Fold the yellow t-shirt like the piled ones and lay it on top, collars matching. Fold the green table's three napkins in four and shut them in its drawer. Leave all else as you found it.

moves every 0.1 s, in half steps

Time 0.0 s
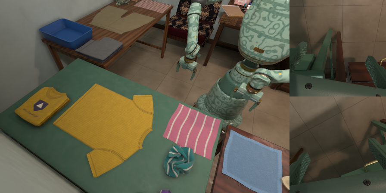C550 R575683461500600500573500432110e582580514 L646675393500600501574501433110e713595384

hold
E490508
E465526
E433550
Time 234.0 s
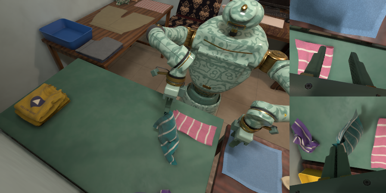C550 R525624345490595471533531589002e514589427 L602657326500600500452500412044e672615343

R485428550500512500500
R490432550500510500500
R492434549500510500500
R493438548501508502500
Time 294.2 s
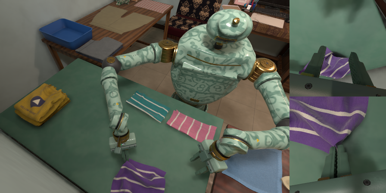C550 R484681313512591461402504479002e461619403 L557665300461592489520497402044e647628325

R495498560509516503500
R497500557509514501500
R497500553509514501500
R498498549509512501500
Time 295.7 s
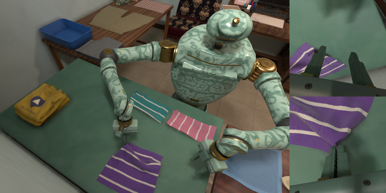C550 R483681332504595469400503497002e457616415 L557665300461592489520497402044e647628325

hold
hold
L484500509499498498500
R502500499500498500500 L467502516503498495500
L454504522503498491500
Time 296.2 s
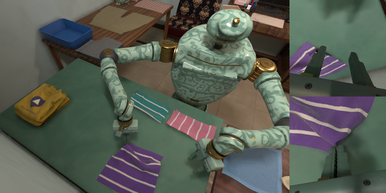C550 R483681332504595470400503497002e457616415 L553665302463592489521497402044e643627325

R502502501502498501500 L451506523503496491500
R504500501502498501500 L447510525503496489500
R504500501502498501500 L447516525505496488500
R504502501502498501500 L443522526505496488500
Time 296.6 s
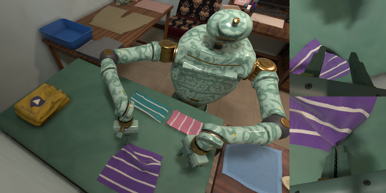C550 R484681331504596471400502495002e457616414 L542667306471595491524498403044e628625327

R504502501502496501500 L443524526505496488500
R504502499 L447528525504496486500
R504502499501498502500 L450530521504496486500
R504502501501498502500 L454532520505496488500
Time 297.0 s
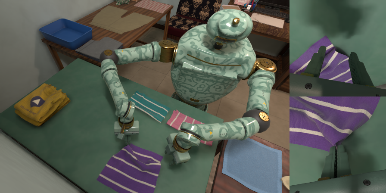C550 R484682331503596472400501493002e458616412 L531674311481598495526500404044e611625333

R504500501502496501500 L458532519503496491500
R504500499 L463532515502498493500
R504500499 L469534514
R502502501500498500500 L474532512
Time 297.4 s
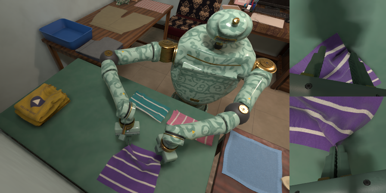C550 R485682331503596474400501491002e458616411 L523681315487599497528501404044e598627343

R502500501 L480530508
L489528503
L496526501
L500520500
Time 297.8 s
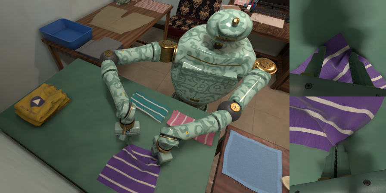C550 R485683331503596474400501490002e458616411 L520687316486599497528500404044e594629347

L501512502
L501506502
hold
hold
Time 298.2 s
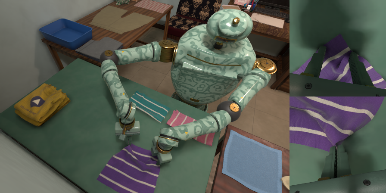C550 R485683331503596474400501490002e458616411 L520689316486599496528500404044e593630347

L500504500500500500490
L500504500500500500490
L501504502
hold
L501504502502498499490
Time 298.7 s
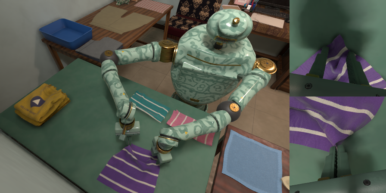C550 R485683331503596474400501490002e458616411 L520689315487599496528499404034e593630347

L501504502502498499490
hold
L501504502500500500503
L501504502500500500493
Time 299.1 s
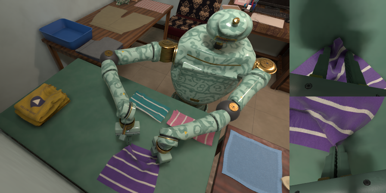C550 R485683331503596474400501490002e458616411 L520689316487599495528499404028e593630347

L502504501500500500490
hold
hold
L501504502502500501491
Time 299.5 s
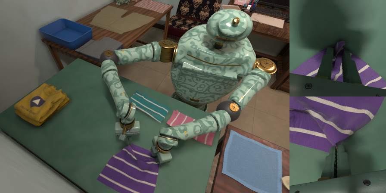C550 R485683331503596474400501490002e458616411 L520689316487599495528499404009e593630347

L501504502502500501491
L501504502502500499503
L501504502500500500495
L502504499500500500495
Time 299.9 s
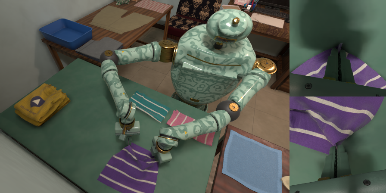C550 R485683331503596474400501490002e458616411 L520689316487599496528500404003e593630347

R502500499502500501500 L502504499500500500495
hold
R500498500500500500500
hold
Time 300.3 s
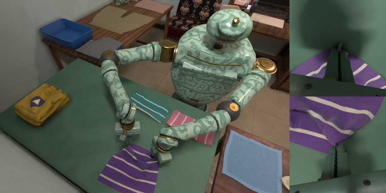C550 R485682331503597474400501491002e458616411 L520689316487599496528500404002e593630347

hold
hold
R504490505496502499500 L506492500
R507478508489504499500 L510478499
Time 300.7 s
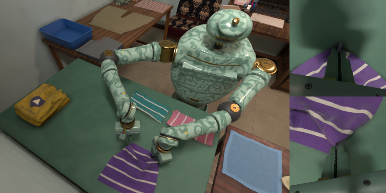C550 R486681332503596472400501491002e458616412 L520688316487599496528499404002e594630346

R509468510487504500500 L515464500
R512464511490504501500 L517458501
R514462512494504500500 L520456502
R516458512 L520454502502500499500
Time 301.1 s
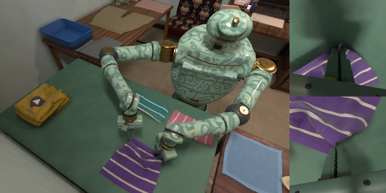C550 R488674334502594466400500494002e456614417 L524679316487599496528499404002e599627341

R518456511500500500500 L522450504501498498500
R522454510e502476499 L526446503
R528452508e505472494 L528446504501498498500
R530448508 L529444506503498497500
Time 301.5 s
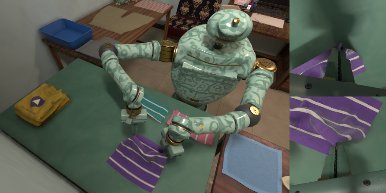C550 R493664336502594466400500494002e457610417 L529668316488599496530500405002e605622337

R531446507 L531442507503496495500
R533446507 L532442509
R535444506 L534442508501498496500
R536444508 L536442508503498495500
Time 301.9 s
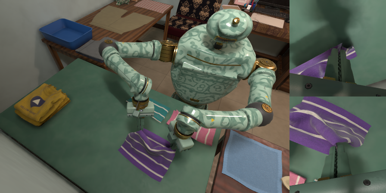C550 R500653337502594466400500494002e458605415 L536656318491600497531500405002e610615334

R535446510 L535442510503496495500
R535446510 L535442512
R533446511 L535442512
R533448513 L533444513
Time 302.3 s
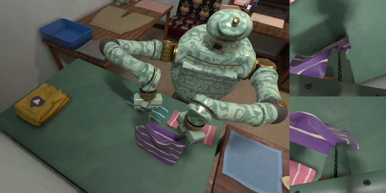C550 R507641339502594466400500494002e460600413 L543644320493600497533500406002e616606332

R532448515 L533444513
R530450516 L534448515
R530452516 L532450515
R529456514 L532452515
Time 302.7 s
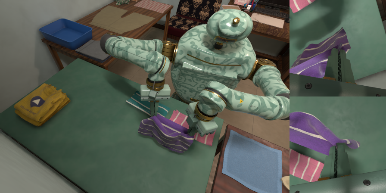C550 R513631342502594466400500494002e462594411 L550633323493600497533500406002e623598331

R527458513 L529454514
R525460513 L527456515
R525462513e512472498 L525460513
R523466514 L525464513
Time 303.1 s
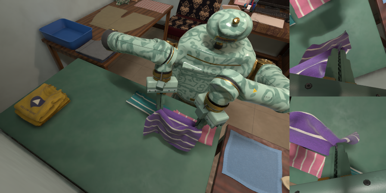C550 R519623345502594466400500494002e465589410 L555624326493600498533500406002e628591332

R521472513 L522470512
R517476509 L518474511
R508486506 L512484507
R503492503
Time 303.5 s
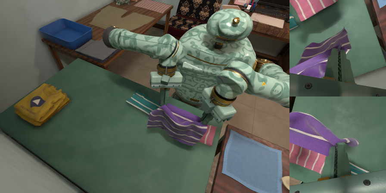C550 R522619346502594466400500494002e467585409 L559620327493600498533500406002e631587333

R501498502
hold
hold
hold
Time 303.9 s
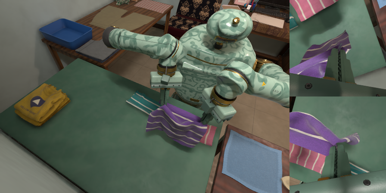C550 R522619346502594466400500494002e467585409 L559620327493600498533500406002e632587333

hold
hold
hold
hold
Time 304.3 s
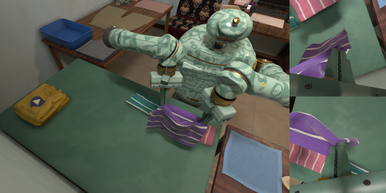C550 R522619346502594466400500494002e467585409 L559620327493600498533500406002e632587333

hold
hold
hold
hold
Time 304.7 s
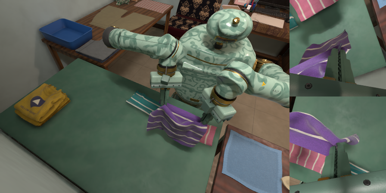C550 R522619346502594466400500494002e467585409 L559620327493600498533500406002e632587333

hold
hold
hold
hold
R504506507 L504506507
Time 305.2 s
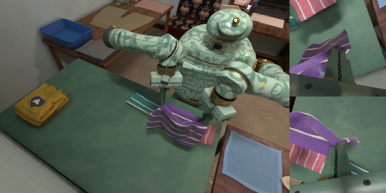C550 R522619346502594466400500494002e467585409 L559620327493600498533500406002e632587333

R508514514502500501500 L508514514
R510520520504498501500 L510520518
R511522522506498500500 L510524520
R511526522506498500500 L510526520
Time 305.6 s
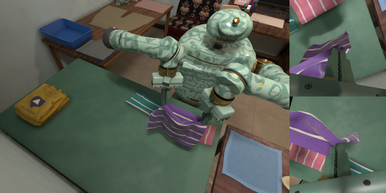C550 R523623350502595468400500493002e466586409 L560624331493600498533500406002e634589331

R511528524507498502500 L513528521
R511530524507498502500 L513530521
R513532523506498500500 L513534521
R514536525506498500500 L513536523
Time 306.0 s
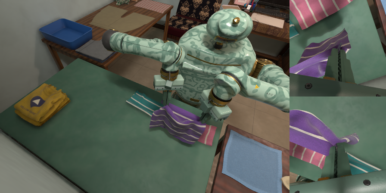C550 R526630354502596473400500491002e466588408 L563631335493600497533500406002e637592329

R512538526506498500500 L513538523
R512542526 L514540525
R514544525 L512544526
R511544522 L510544520
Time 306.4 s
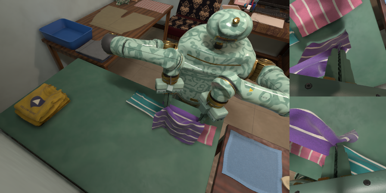C550 R529639359502597476400500491002e465592407 L565640340493600498533500406002e639597328

R507544515 L507544510
R497546497 L498546494
R487544479 L489544476e487546491
R481538466e498514494 L481538466e486542494
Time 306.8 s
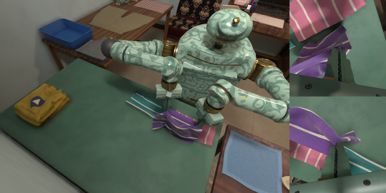C550 R528648359502597476400500491002e464597405 L565650339493600498533500406002e639604326

R478532463 L480532462e484532496
R478526461 L480526460e483526499
R476524457501500502500 L478522456e481526500
R475520453 L476520455e477524501
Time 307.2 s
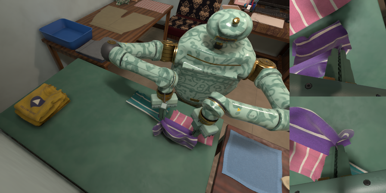C550 R524655350502597476400500491002e464600404 L560656330493600498533501406002e635611326

R473518454 L476520455
R473518454 L476520455
R474518456 L478518454
R476520457 L479518458
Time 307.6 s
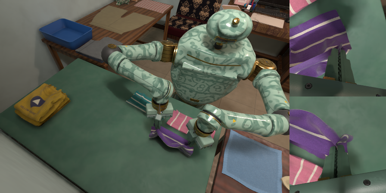C550 R518659340502597476400500491002e464603401 L555660321493600498533501406002e630616326

R476518457 L479516458
R477516459 L477516459
R478516461 L478516461500500500500
R478516463 L480514462
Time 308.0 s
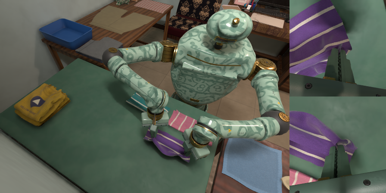C550 R514663332502597476400500491002e465605398 L550664312493600499533501406002e624619328

R479516467 L481514466
R482514468 L484514467
R482514470 L484514469
R486516473 L486516473
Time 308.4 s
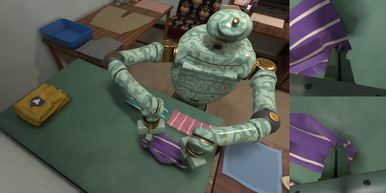C550 R510667325502597476400500491002e467607395 L546668305493600499533501406002e618621330

R487516477 L486516475
R487514479 L489514478
R488512483 L490512482
R495508489 L495506489
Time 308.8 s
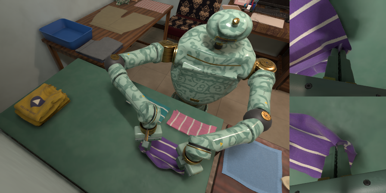C550 R507670320502597476400500491002e468609393 L544672300493600499533501406002e613623332

hold
R501498502
hold
hold
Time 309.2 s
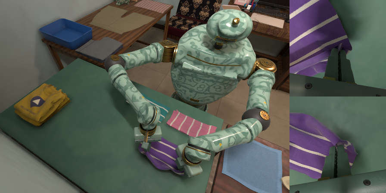C550 R507671319502597476400500491002e468610393 L543672300493600498533501406002e612623332

hold
R502506506498500501500 L502508506
R502514512496502499500 L503516511
R503520518493502498500 L505520517
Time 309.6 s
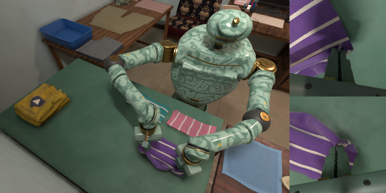C550 R507673321502597474400500492002e467611394 L544674301493600498533501406002e613624332

R506518521491502499500 L504520522
R508516527492502500500 L506518525498500501500
R509514531494504500500 L509516531499500502500
R512512534493504498500 L510512534499502504500
